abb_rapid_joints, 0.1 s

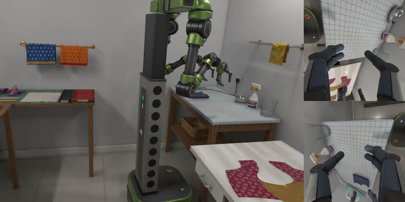R joints -34 -17 144 -33 -69 -151, 426 -96 1131, 43 1 -90, -90 0 -43, 49, tips 0 -34 146, 12 33 147, -12 32 147. L joints -26 -23 146 -24 -61 -153, 414 116 1121, 43 -8 -90, 90 2 43, 49, tips 0 34 146, 12 -33 147, -12 -33 146. Torso joints 757. Base. Camera -644 -1540 1478, 31 90 -30, 95 -31 6
T_ROB_R: MoveAbsJ [-33.8,-17.3,143.7,-32.8,-68.7,-151.0], vmax, fine, tool0;
T_ROB_R: g_MoveTo 49.4;
T_ROB_R: Set_thumb [0.0,-34.0,145.7];
T_ROB_R: Set_index [11.5,32.7,146.6];
T_ROB_R: Set_middle [-11.5,32.3,146.8];
T_ROB_L: MoveAbsJ [-26.5,-23.3,145.9,-24.1,-61.3,-152.5], vmax, fine, tool0;
T_ROB_L: g_MoveTo 49.5;
T_ROB_L: Set_thumb [0.0,33.9,145.6];
T_ROB_L: Set_index [11.5,-32.8,146.7];
T_ROB_L: Set_middle [-11.5,-32.7,146.5];
Set_torso [756.8];
Set_base [0.0,0.0,0.0];

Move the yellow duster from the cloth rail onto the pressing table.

T_ROB_R: MoveAbsJ [-31.5,-12.4,144.3,-31.0,-72.3,-154.9], vmax, fine, tool0;
T_ROB_R: Set_thumb [0.0,-34.3,145.7];
T_ROB_R: Set_index [11.5,32.6,146.7];
T_ROB_R: Set_middle [-11.5,32.6,146.8];
T_ROB_L: MoveAbsJ [-26.5,-23.3,145.9,-24.1,-61.4,-152.6], vmax, fine, tool0;
T_ROB_L: g_MoveTo 50.0;
T_ROB_L: Set_thumb [0.0,34.1,145.7];
T_ROB_L: Set_index [11.5,-32.5,146.7];
T_ROB_L: Set_middle [-11.5,-32.6,146.5];
